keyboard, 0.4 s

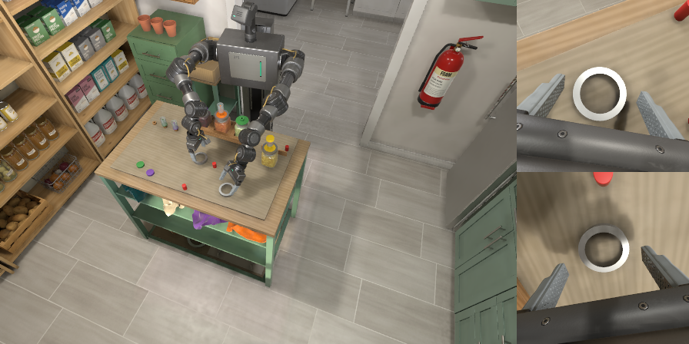R -331 1267 1073, 1 100 0, -34 1 -94, 98. L -171 1282 865, -49 82 -29, -51 0 86, 98. Base. Camera 1341, -1 80 59, 100 1 0

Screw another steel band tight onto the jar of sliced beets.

R> a1 f13 q2
